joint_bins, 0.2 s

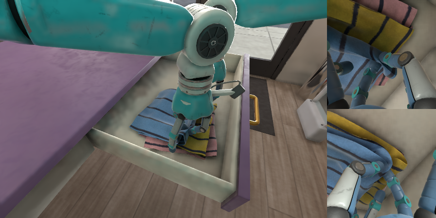R joints 61 36 -75 83 72 -80 -162, 462 -178 739, -6 -4 -100, -75 -66 8, 0, tips 0 -4 121, 95 0 109, 0 9 122, -95 0 109. L joints 70 -2 -82 68 70 -77 125, 356 -103 739, -5 -4 -100, -75 -66 6, 0, tips 0 5 121, 93 0 111, 0 -9 122, -64 0 123. Torso joints 425. Base. Head -8 45. Camera 158 -11 1020, 70 -10 -71, -14 -99 0

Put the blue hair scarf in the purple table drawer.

128 128 128 128 128 128 128 0 128 128 128 128 128 128 128 128 128 128 128 128 128 128 128 128 128 128 128 19 128 140 131 128 128 128 128 118 133 128 128 128 128 128 128 128 128 128
